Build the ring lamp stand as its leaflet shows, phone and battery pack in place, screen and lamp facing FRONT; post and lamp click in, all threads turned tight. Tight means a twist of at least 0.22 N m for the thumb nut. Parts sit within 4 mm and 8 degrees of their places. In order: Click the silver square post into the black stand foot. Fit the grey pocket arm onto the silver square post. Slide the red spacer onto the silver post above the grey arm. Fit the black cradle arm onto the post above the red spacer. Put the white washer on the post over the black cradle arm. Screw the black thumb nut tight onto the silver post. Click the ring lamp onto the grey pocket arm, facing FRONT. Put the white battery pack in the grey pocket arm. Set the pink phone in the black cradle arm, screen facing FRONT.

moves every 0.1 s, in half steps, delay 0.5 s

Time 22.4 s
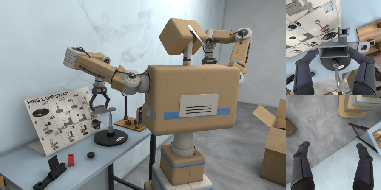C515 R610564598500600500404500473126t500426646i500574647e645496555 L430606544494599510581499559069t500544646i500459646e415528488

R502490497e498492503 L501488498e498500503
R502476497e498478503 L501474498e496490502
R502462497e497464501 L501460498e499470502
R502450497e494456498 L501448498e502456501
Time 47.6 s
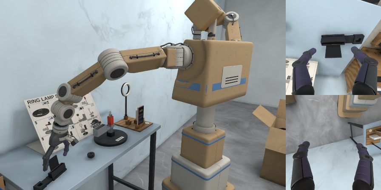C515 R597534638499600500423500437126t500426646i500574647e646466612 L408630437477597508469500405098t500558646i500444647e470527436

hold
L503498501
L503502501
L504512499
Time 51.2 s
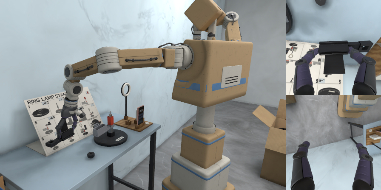C515 R597534638499600500423500437126t500426646i500574647e647466612 L407612481477597508463499407073t500546646i500456646e463523446

Re494500502 L582456594502506499500e487476559
L593456592502508499500e491460559
L601456586501508497500e494448571
L614456580499506498500e501434581
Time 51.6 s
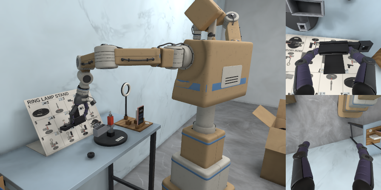C515 R597534638499600500423500437126t500426646i500574647e647466612 L417603505477597510458500409073t500546646i500456646e460521456

L619458574499506498500e509428585
L620460564499506498500e517426583
L612466553501506497500e521444578
L582478532
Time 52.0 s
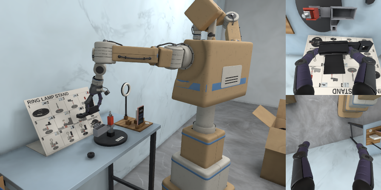C515 R597534637499600500423500437126t500426646i500574647e647466612 L433595524478597511454500411073t500546646i500456646e458514468

L550490517
L521508506
L506524501
L502534499
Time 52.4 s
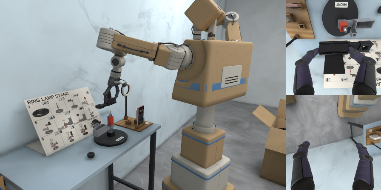C515 R597534638499600500423500437126t500426646i500574647e647466612 L456587539479597512451500413073t500546646i500456646e461500484

L502532499500502500500
L501522497
L502512499
L503504498
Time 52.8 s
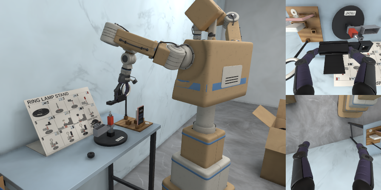C515 R597534638499600500423499437126t500426646i500574647e647466612 L465587542479597512450500414073t500546646i500456646e462500489

hold
hold
hold
hold
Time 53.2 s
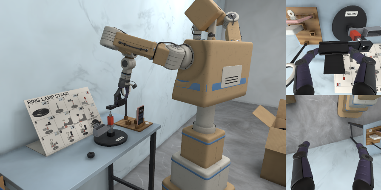C515 R597534638499600500423499437126t500426646i500574647e647466612 L465593543480597512449500414073t500546646i500456646e461503490

hold
L501498497
hold
L501498497
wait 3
L501500497
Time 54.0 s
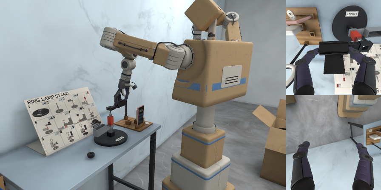C515 R597534638499600500423499437126t500426646i500574647e647466612 L465594542480597512449500414073t500546646i500456646e461504490

hold
L501500497
L502502499
L502506499
L502508499
L502508499
L502508499
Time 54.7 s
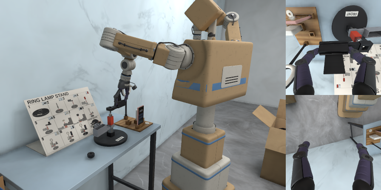C515 R597534638499600500423499437126t500426646i500574647e647466612 L465595542480597512449500414073t500546646i500456646e461504490

L502508499
L501508497
L501508497
L502508499
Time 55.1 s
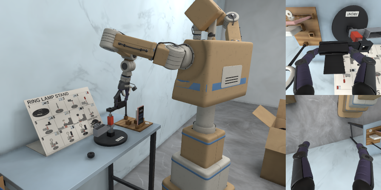C515 R597534638499600500423499437126t500426646i500574647e647466612 L465597542480597512449500414073t500546646i500456646e460505490

L502508499
L503508498
L502508496
L502508499
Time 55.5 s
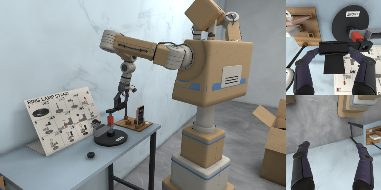C515 R597534638499600500423499437126t500426646i500574647e647466612 L465599542480597512449500414073t500546646i500456646e460507490

L502508499
L502508499
L502508499
L502506499
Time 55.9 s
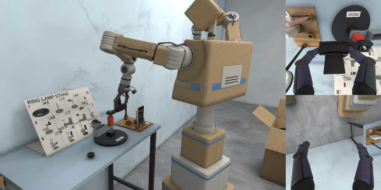C515 R597534638499600500423499437126t500426646i500574647e647466612 L465601542480597512449500414073t500546646i500456646e460508491

hold
hold
hold
Lt500477497i500533493
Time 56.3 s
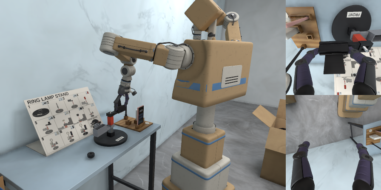C515 R597534638499600500423499437126t500426646i500574647e647466612 L465603542480597512449500414073t500546646i500456646e460509492

L501496497t500499500i500500501
Lt500502500i500498500
Lt500504500i500497500
L502496499t500510500i500491500
Lt500510500i500490500
Lt500506500
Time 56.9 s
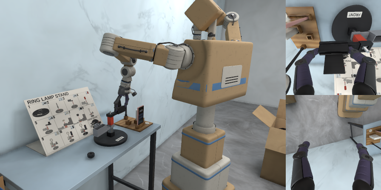C515 R597534638499600500423499437126t500426646i500574647e647466612 L465604542480597512449500414075t500546646i500455647e460510492

Lt500501500i500497499
L502496499t500498500i500500499
L502486499i500501500
L503474498
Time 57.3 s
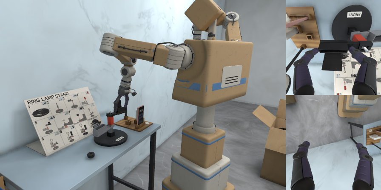C515 R597534638499600500423499437126t500426646i500574647e647466612 L465604542480597512449500414092t500555646i500447647e460510491

L503454498e504466492
L502438499
L502442499
L502460499
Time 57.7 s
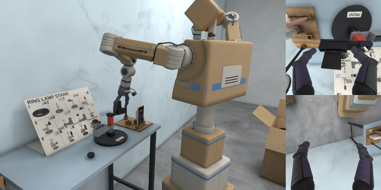C515 R597534638499600500423499437126t500426646i500574647e647466612 L465603542480597512449500414095t500556646i500444646e460509491

L501480497
hold
hold
hold
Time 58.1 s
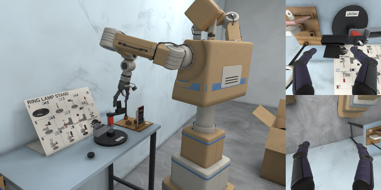C515 R597534638499600500423499437126t500426646i500574647e647466612 L465593542480597513449501414094t500555646i500445647e461502489

Lt500501500i500499500
Lt500506501i500495500
Lt500513502i500488501
Lt500515501i500484500
Lt500513499i500486499
hold
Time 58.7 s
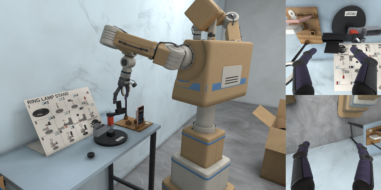C515 R597534638499600500423499437126t500426646i500574647e647466612 L465591542480597512449500414094t500555646i500445647e461501489

hold
hold
hold
L507496503502498499500t500488500i500513500
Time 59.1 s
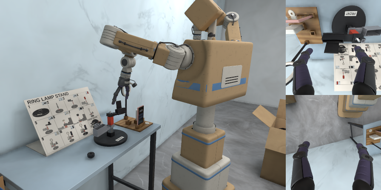C515 R597534638499600500423499437126t500426646i500574647e647466612 L465591542480597512449500414126t500571647i500429647e461501489

L513496508501496497500t500487500
L528498520499490496500t500489500i500512500
L544498533500484493500t500493500i500511500
L559498545499478491500t500494500i500512500e522492569
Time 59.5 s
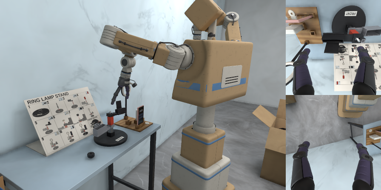C515 R597534638499600500423499437126t500426646i500574647e647466612 L465591542480597512449500414126t500575646i500426646e461501489

L564496549498476489500t500494500i500512500e533480574
L565496550498476489500t500494499i500511499e536482572
L565496550499476488500t500493500i500512494e534494566
L564502549499476488500t500493500i500512490e532506563
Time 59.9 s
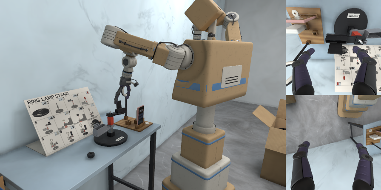C515 R597534638499600500423500437126t500426646i500574647e647466612 L470591546482598511455502411104t500561646i500441647e463501495

L565508550499476488500t500492500i500513485
L562524550498476489500t500492497i500510489
L564544549498476489500t500491493i500503493
L564570549496476491500t500492490i500503498
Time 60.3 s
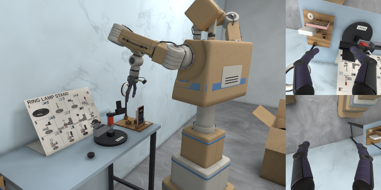C515 R597534638499600500423499437126t500426646i500574647e647466612 L482591557488599507471503404080t500553646i500456645e469498509

L561590548496476491500t500488487
L554604541497478492500t500486494i500510497
L543610532499484496500t500501501i500501500
L523606516501490497500t500502499
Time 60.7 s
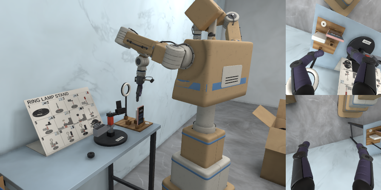C515 R597534638499600500423499437126t500426646i500574647e647466612 L495596568494600503488503401056t500542643i500470631e477503522

L511600505t500502496
L499580498t500497495
L498562497t500498499i500503499
L498536497t500491498i500516493
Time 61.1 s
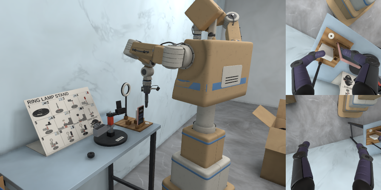C515 R598534638499600500423499437126t500426646i500574647e647466612 L507616577499600499503499400038t500529634i500475629e486520535

L501516497t500499499i500499500
Lt500500499
hold
L499498496
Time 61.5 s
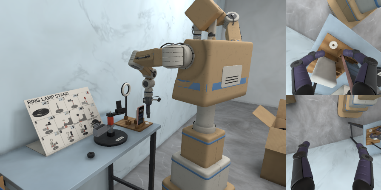C515 R597534638499600500423499437126t500426646i500574647e647466612 L508633578500600499505499400042t500531631i500472630e491533537

hold
hold
hold
hold
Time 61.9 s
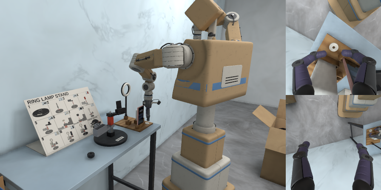C515 R598534638499600500423499437126t500426646i500574647e647466612 L508636578500600500505500400040t500529630i500473630e492534537

L498498497
hold
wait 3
L501500497
L499508496
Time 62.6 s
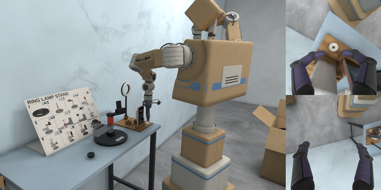C515 R598534638499600500423499437126t500426646i500574647e647466612 L508636578500600500505500400042t500529630i500471630e491534537

L499516496
L499520496
L499522496
L499522496
L498520497
L501512497
L501504497
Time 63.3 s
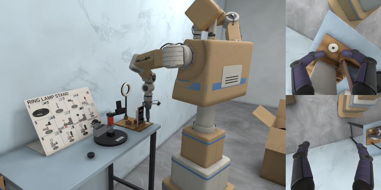C515 R598534638499600500423499437126t500426646i500574647e647466612 L508639577500600500505500400042t500529630i500471630e492537537

L501500497
hold
hold
hold
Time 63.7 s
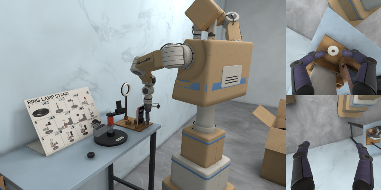C515 R598534638499600500423499437126t500426646i500574647e647466612 L507644577500600499505499400042t500529630i500471630e494540537

hold
hold
L499500496
hold
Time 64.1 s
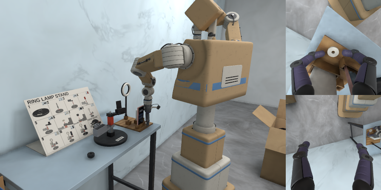C515 R598534638499600500423499437126t500426646i500574647e647466612 L508644577500600500505500400042t500529630i500471630e494540537

Lt500493500i500505500
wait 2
L501498497i500505500
Li500504500
L501500497t500504500i500504500
Li500504500
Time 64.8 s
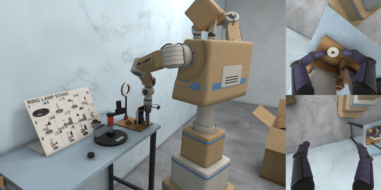C515 R598534638499600500423499437126t500426646i500574647e647466612 L508644577500600500505500400034t500524630i500474630e494540537

Li500504501
Li500504501
Li500504501
L499500496i500504500
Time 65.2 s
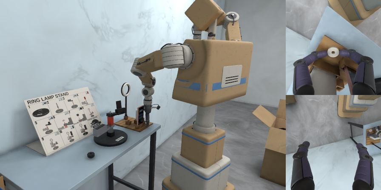C515 R598534638499600500423499437126t500426646i500574647e647466612 L508644577500600500505500400027t500523630i500479630e494541537

Li500505500
Lt500498500i500500501
Lt500495499i500502499
L499498496t500494499i500503498
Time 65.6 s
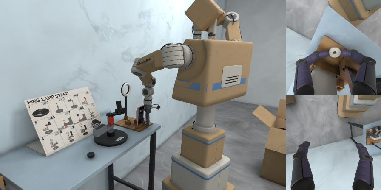C515 R598534638499600500423499437126t500426646i500574647e647466612 L508644577500600500505500400027t500526630i500483630e494541537

Li500504498
Li500506498
hold
hold
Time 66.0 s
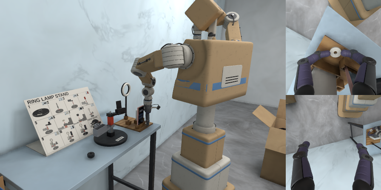C515 R598534638499600500423499437126t500426646i500574647e647466612 L508644577500600500505500400024t500525630i500485630e494541537

L501492497t500496499
L501482497
L501454497
L501422497
L499384496
L497358492e467406491
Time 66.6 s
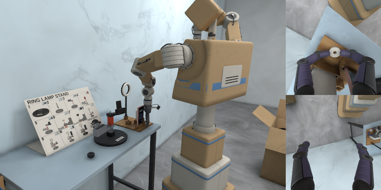C515 R598534638499600500423499437126t500426646i500574647e647466612 L508644577500600500505500400023t500524630i500484630e494540537

L487348484e467398479
L474350472e466386467
L448364448e455390443
L423384424e444398417
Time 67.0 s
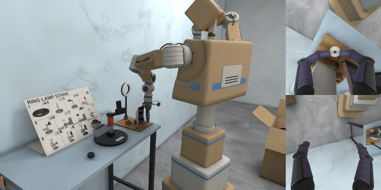C515 R598534638499600500423499437126t500426646i500574647e647466612 L508633577500600500505500400022t500523630i500485630e489531535

L403418406499498498500t500495499i500506498e436428396
L394448395e438452385
L393476394497498499500
L393490394497498499500
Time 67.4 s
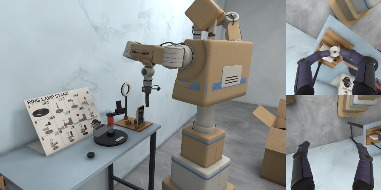C515 R598534638499600500423499437126t500426646i500574647e647466612 L504604574500600501505501400022t500523630i500485630e480509528

L390498393497496499500
L392498396
L402500404498498501500e483508406
L415500415
